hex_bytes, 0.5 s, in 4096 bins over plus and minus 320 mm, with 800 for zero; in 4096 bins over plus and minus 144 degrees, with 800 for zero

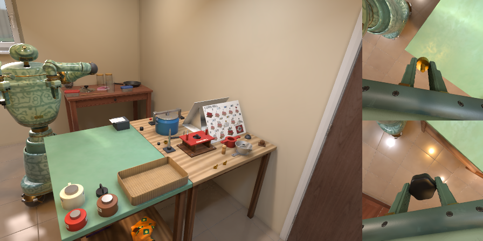R -1011 433 1142, 0 100 1, 99 0 -11, 48. L -861 469 1406, 0 100 0, 87 0 -49, 24. Base. Camera 782, 3 39 92, 100 -6 0

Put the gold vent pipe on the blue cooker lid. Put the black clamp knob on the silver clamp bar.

800800800800800800A69800800800800800800FEC8438ED812
